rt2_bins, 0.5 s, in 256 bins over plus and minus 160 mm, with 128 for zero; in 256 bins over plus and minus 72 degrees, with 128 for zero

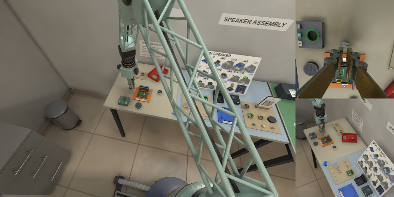R 707 507 70, 0 0 -100, 100 -8 0, 11. Base. Camera 51 227 901, 57 13 -81, 23 -97 0

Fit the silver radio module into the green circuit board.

0 129 139 105 128 128 128 206 128 128 128
